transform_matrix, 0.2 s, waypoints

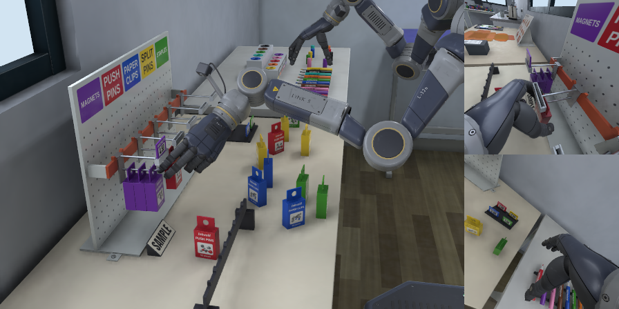R 462 -323 983, 0 0 -100, 100 0 0, 96, tips 15 -12 123, 21 106 124, 4 106 125, -13 107 122, -28 104 102. L 690 381 932, 69 0 -72, 0 -100 -1, 59, tips 15 -10 125, 24 -83 125, 7 -84 125, -10 -39 65, -21 -40 58. Base. Camera 335 1330 1388, 21 -89 -40, -98 -22 -3
right matrix: 0.000 1.000 -0.002 0.462 1.000 0.000 0.002 -0.323 0.002 -0.002 -1.000 0.983; gripper: 0.096; thumb: 0.015 -0.012 0.123; index: 0.021 0.106 0.124; middle: 0.004 0.106 0.125; ring: -0.013 0.107 0.122; little: -0.028 0.104 0.102
left matrix: 0.719 -0.002 0.695 0.690 -0.005 -1.000 0.002 0.381 0.695 -0.005 -0.719 0.932; gripper: 0.059; thumb: 0.015 -0.010 0.125; index: 0.024 -0.083 0.125; middle: 0.007 -0.084 0.125; ring: -0.010 -0.039 0.065; little: -0.021 -0.040 0.058
base: 0.000 0.000 0.000

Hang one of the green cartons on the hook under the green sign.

right matrix: 0.000 1.000 -0.001 0.462 1.000 0.000 0.001 -0.324 0.001 -0.001 -1.000 0.982
left matrix: 0.723 -0.002 0.691 0.691 0.000 -1.000 -0.003 0.382 0.691 0.002 -0.723 0.931; gripper: 0.060; ring: -0.010 -0.040 0.066; little: -0.021 -0.040 0.059
